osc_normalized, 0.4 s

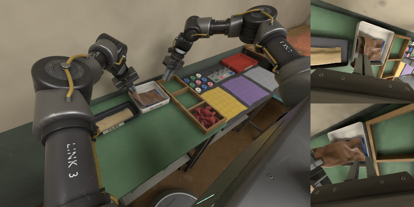R 627 -282 127, 7 37 -92, -10 -92 -38, 19. L 650 -78 127, 8 -38 -92, -12 -92 37, 3. Base. Camera 162 175 615, 52 -43 -74, -60 -80 5

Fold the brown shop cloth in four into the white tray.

[-0.014, -0.072, 0.029, 0.000, 0.007, 0.000, 0.65, -0.038, -0.244, 0.026, -0.006, -0.059, 0.024, 1.00, 0.000, 0.000, 0.000]
